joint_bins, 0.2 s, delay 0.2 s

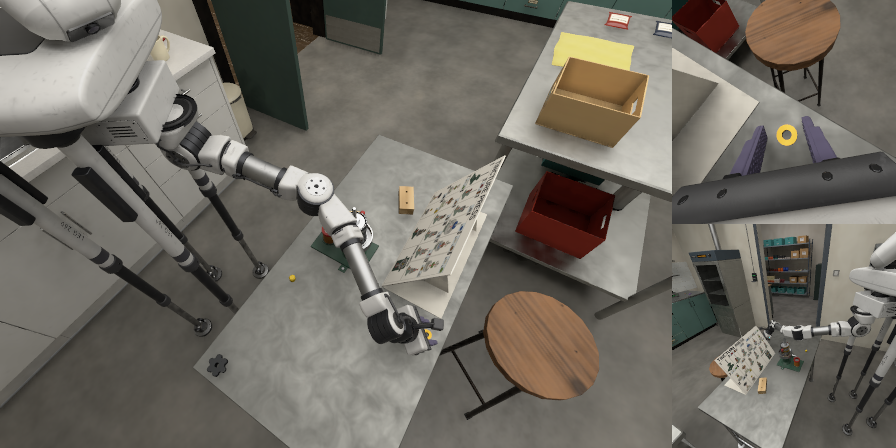R joints 15 78 97 53 134 75 -91, 859 -417 30, 60 12 -79, 20 -98 1, 46. Torso joints 682. Base. Camera 646 -635 928, -3 54 -84, 100 -2 -5

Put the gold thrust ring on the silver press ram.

128 128 128 128 128 128 128 108 128 128 128 128
